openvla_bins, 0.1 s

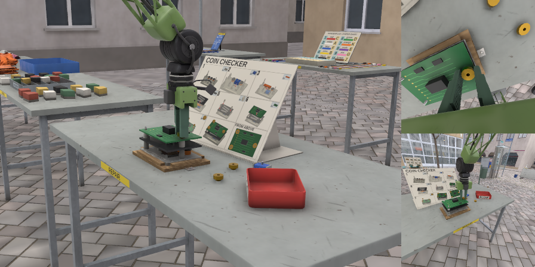R -51 8 1279, 0 97 24, 39 22 -90, 25. Base. Camera 1245, 0 -97 -24

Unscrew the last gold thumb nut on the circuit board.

128 128 128 128 142 132 32 128 128 128
